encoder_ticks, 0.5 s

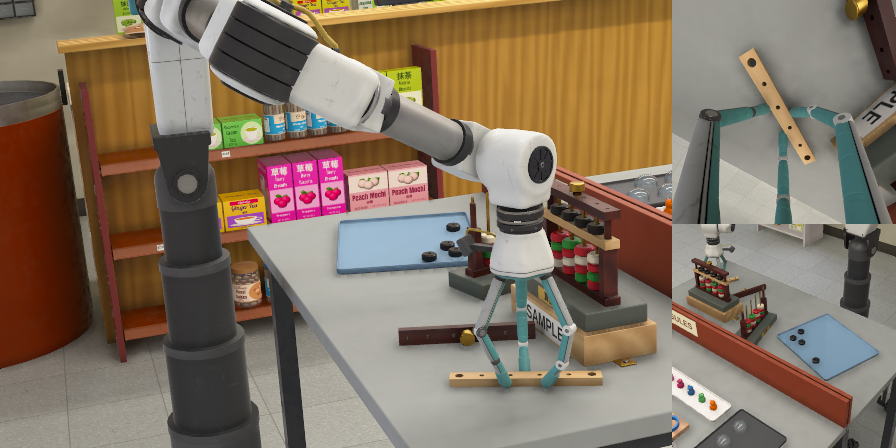R joints 52 85 -84 110 74 -62 18, 395 -523 864, 0 0 -100, 98 20 0, 37, tips 0 -29 200, 14 8 200, -27 14 200. Torso joints 485. Base. Camera -76 -1769 1468, 18 95 -28, 98 -20 -8
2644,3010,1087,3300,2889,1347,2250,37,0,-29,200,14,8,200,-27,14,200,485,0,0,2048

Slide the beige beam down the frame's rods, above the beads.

2670,3047,1119,3352,2915,1294,2253,22,0,-28,200,9,4,198,-25,15,200,485,0,0,2048
